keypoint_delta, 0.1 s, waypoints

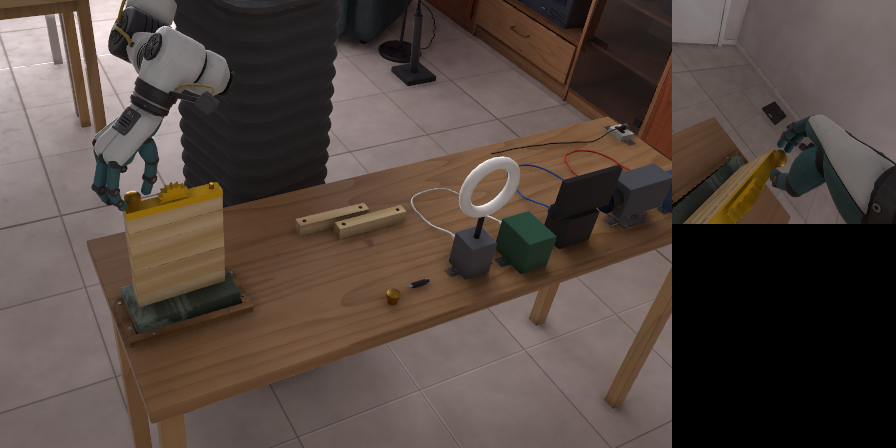R -262 700 895, 0 100 0, -68 0 -73, 34, tips 15 22 124, 24 72 125, 6 71 125, -10 40 66, -22 39 59. Base. Camera 968, 5 63 77, 100 -8 0

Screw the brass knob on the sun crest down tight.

R500500500502500504498500495t500500500i500500500m500499500r500500500l500499501 B500500500
